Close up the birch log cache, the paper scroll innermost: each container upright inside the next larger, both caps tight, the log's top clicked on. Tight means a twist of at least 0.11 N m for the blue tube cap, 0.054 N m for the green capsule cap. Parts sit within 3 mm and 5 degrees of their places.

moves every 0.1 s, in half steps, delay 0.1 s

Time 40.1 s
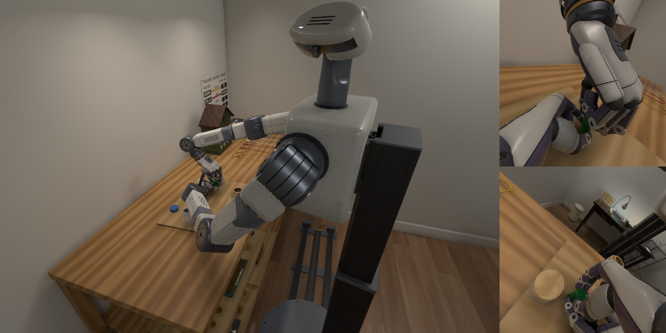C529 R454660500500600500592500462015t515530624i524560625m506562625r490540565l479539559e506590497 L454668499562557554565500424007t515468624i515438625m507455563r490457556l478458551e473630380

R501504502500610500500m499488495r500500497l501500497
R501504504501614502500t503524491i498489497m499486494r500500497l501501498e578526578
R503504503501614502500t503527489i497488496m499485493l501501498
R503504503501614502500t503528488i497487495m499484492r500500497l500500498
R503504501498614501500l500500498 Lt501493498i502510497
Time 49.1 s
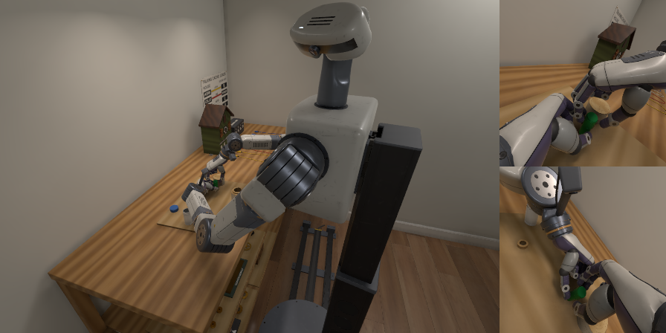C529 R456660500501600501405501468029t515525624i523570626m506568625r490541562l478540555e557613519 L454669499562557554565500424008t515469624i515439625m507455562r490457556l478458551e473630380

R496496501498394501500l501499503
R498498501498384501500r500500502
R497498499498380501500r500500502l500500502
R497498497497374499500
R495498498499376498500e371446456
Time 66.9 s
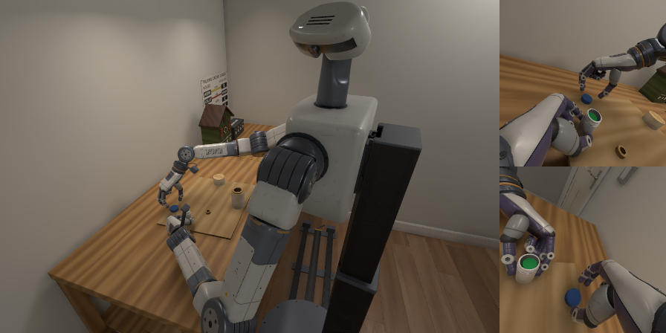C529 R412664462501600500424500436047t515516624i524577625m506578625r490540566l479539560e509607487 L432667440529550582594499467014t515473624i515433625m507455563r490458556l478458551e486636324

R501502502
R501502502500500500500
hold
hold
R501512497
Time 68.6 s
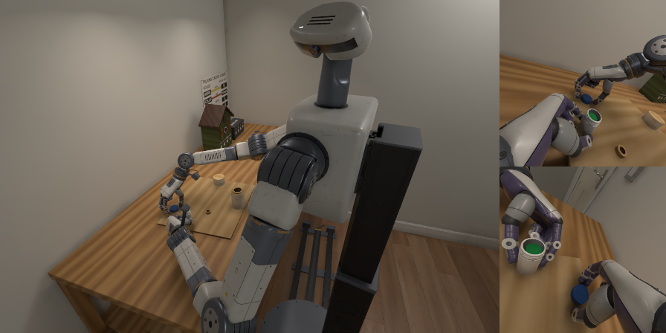C529 R412670462500600500424500435046t515516624i524577625m506578625r490540566l479539560e509608485 L433667440529550582594499467014t515473624i515433625m507455563r490458556l478458551e486636324

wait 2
Rt500512500i500489500m500489500
hold
Rt500501500i500498500m500499500
Rt501511497i499495498m500496498r500501498l500501499
Rt502523493i498490497m500491496r500500497l500500497
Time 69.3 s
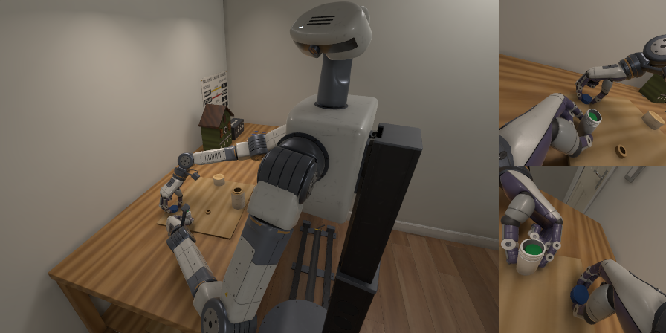C529 R412670462500600500424500435033t515522624i524570626m506572625r490540566l479539560e509608485 L433667440529550582594499467014t515473624i515433625m507455563r490458556l478458551e486636324

Rt503530490i498485496m499486495
R501490502500496500500r500500497l501500497
R503464501500492500500i498484496m500486496r500500497
R507442495500476500500l501501498
R515434484500456500500r500500497l500500498
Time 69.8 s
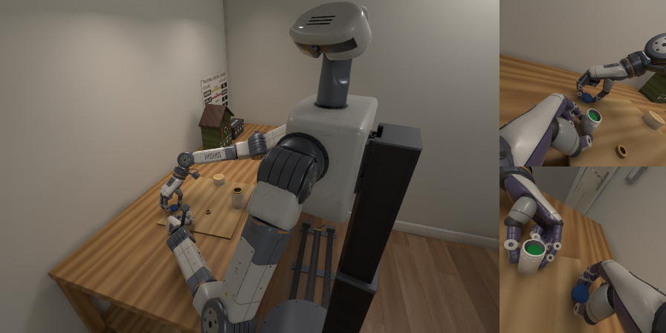C529 R413666462500600500427500432029t515526624i523569625m506570624r491540561l479539556e509607487 L432667440529550582594499467014t515473624i515433625m507455563r490458556l478458551e486636324

R529434470500434500500t502528490l500500498
R541434455500422500500
R550438445499412498500r499501498l500501498
R557446441499410498500e470464483
R559458440499412498500e474458486
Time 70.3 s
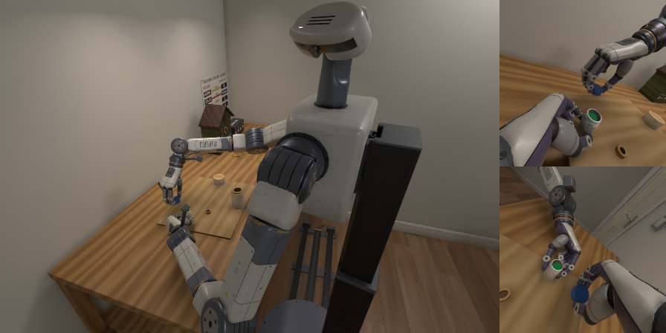C529 R422651453499600500478500402029t515526624i524569625m506570625r490540558l479540553e503599485 L433667440529550582594499467014t515473624i515433625m507455563r490458556l478458551e486636324

R560476442499420498500m499486495r500501499l500501499e474460488
R547502455499434498500e479466482
R530530472499454498500e478478474
R513536489499474498500r500501499l500501499e484490474
R503522497
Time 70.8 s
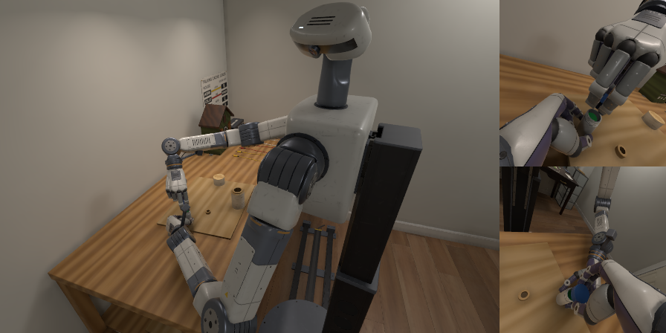C529 R432649442499600500531500405028t515526624i523569625m505570625r490541557l478541552e499593482 L433667440529550582594499467014t515473624i515433625m507455563r490458556l478458551e486636324

hold
hold
hold
R501506502502500499500
R501512502
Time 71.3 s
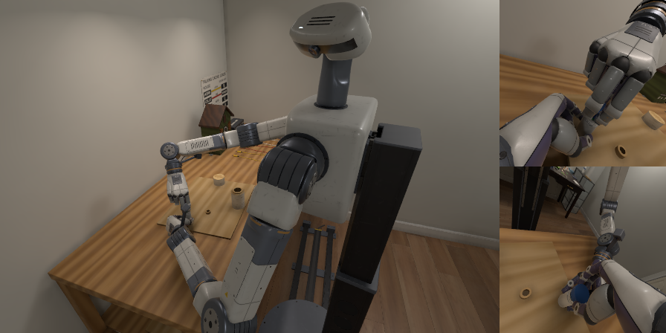C529 R433651442500600500535500406028t515526624i523569625m505570625r490542556l478542551e498593480 L433667440529550582594499467014t515473624i515433625m507455563r490458556l478458551e486636324

Re498496501
hold
hold
hold
R500502500
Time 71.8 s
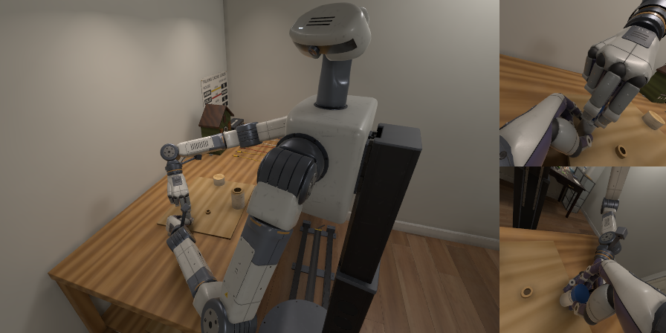C529 R433653442500600500535500406028t515526624i523569625m505570625r490542556l478542551e498592480 L433667440529550582594499467014t515473624i515433625m507455563r490458556l478458551e486636324

R502504499
R502506499e501494504
R500508500e501490502
R498512501
R500514500
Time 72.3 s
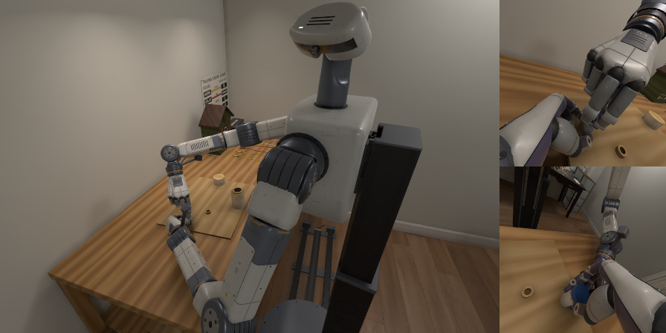C529 R433655442500600500535500406028t515526624i523569625m505570625r490542556l478542551e498591480 L433667440529550582594499467014t515473624i515433625m507455563r490458556l478458551e486636324

hold
R500504500501500502500
hold
hold
hold
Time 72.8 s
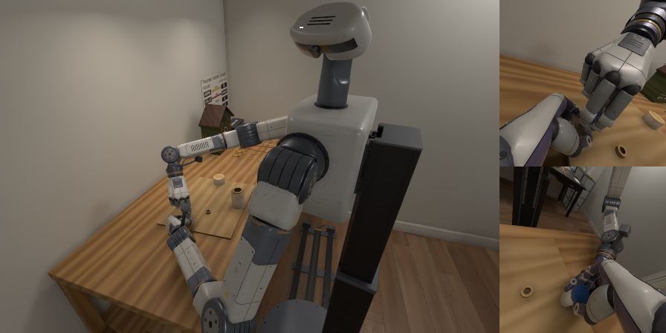C529 R433655442499600500535501406028t515526624i523569625m505570625r490542556l478542551e498592480 L433667440529550582594499467014t515473624i515433625m507455563r490458556l478458551e486636324

R501504502499504498500
R501504502499510498500
R501504502500522500500
R501504502500538500500e525508550
R501504502500568500500
R501506502500596500500
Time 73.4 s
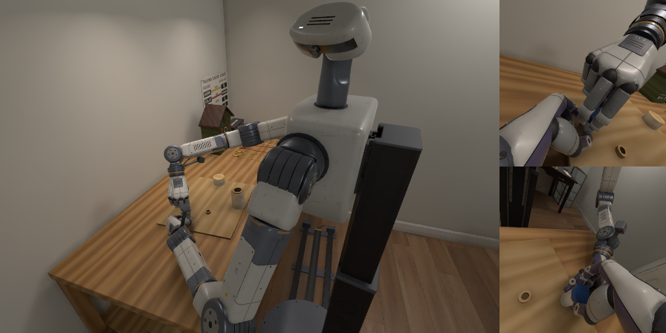C529 R433655442500600500517500401028t515526624i523569625m505570625r490542556l478542551e502593489 L433667440529550582594499467014t515473624i515433625m507455563r490458556l478458551e486636324

R503504501500604500500t502527491r499501500e566512593
R503504501500598500500
R503504501500590500500e536480557
R502504499501584502500 Lt503478493r500499500
R502506499501580502500e515476529
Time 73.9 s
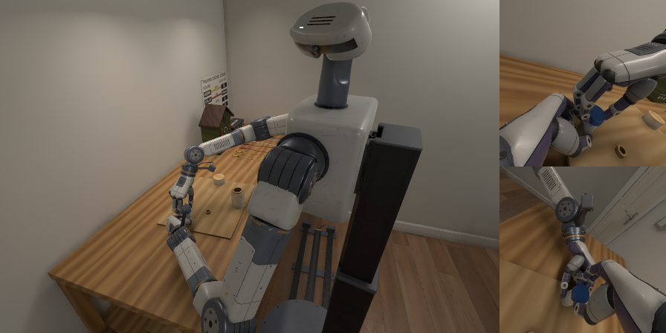C529 R433655442501600501441501420028t514526624i523569625m505570625r489543556l478542551e514592506 L433667440529550582594499467014t515473624i515433625m507455563r490458556l478458551e486636324

R502506499498578501500
R502506499500580500500
R502506499500586500500
R500504500500594500500
R499504498500606500500
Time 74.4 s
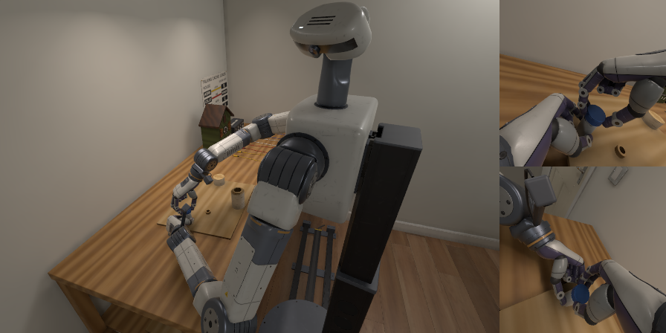C529 R434656441500600500403500476028t514526624i523569625m505570625r489543556l478542551e515596505 L433667440529550582594499467014t515473624i515433625m507455563r490457556l478458551e486636324

R499504498502618499500e471548428
R499504498502624499500
R499504498502626499500e456534397
R501506497502624499500e450514393
R501506497502622499500e439476399
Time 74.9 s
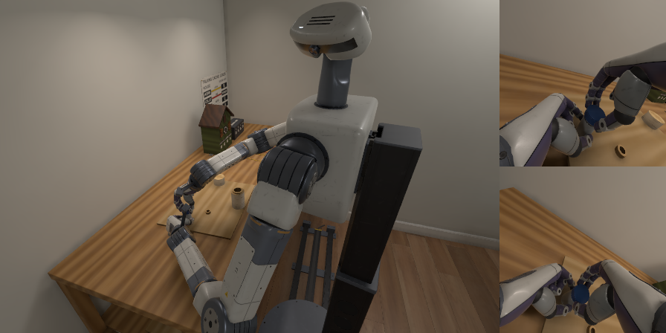C529 R433656441500600499427501568028t514526624i523569625m505570625r489543556l478542551e506605484 L433667440529550582594499467014t515473624i515433625m507455563r490457556l478458551e486636324

R499504498502608499500e441458411
R499504498502590499500e453458426
R502504499501556497500
hold
R502504499
